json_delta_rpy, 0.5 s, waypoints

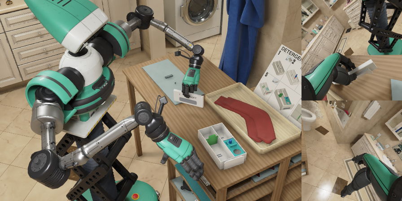R 535 -278 389, 0 0 -100, 100 0 0, 96, tips 15 -12 123, 21 106 124, 4 106 125, -13 107 122, -28 104 102. L 337 369 144, 0 0 -100, 3 100 0, 8, tips 15 -34 124, 24 -57 126, 6 -58 125, -10 -43 56, -22 -42 51. Base. Camera 774 -922 1196, -35 70 -62, 91 40 -7

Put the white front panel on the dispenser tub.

{"right": {"position": {"x": 0.1, "y": -0.1, "z": -0.1}}, "left": {"position": {"x": 144.7, "y": -124.7, "z": 1.3}, "rotation": {"roll": -0.4, "pitch": -0.6, "yaw": 17.8}, "grip": 0.00, "thumb": {"thumb_x": 3.5, "thumb_y": -20.1, "thumb_z": -7.1}, "index": {"index_x": -2.5, "index_y": 11.3, "index_z": -4.4}, "middle": {"middle_x": -0.6, "middle_y": 7.9, "middle_z": -3.6}, "ring": {"ring_x": -0.2, "ring_y": -0.2, "ring_z": -0.2}, "little": {"little_x": 0.6, "little_y": 0.4, "little_z": 0.3}}}
